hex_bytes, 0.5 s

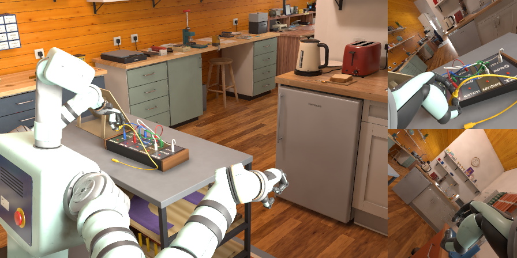R 176 496 851, 36 87 35, 62 -50 61, 12, tips 14 22 90, 14 56 91, 6 37 62. L -328 598 1607, 20 98 -8, -40 0 -92, 2, tips 14 -28 90, 17 -47 91, 5 -38 53. Base. Camera 748, -1 35 94, 100 4 0

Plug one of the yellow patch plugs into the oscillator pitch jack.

800800800800800800D818008008008008008008008008009366DD8B8942B844BAFFF80D7DF7E38088277E6800800800800800800
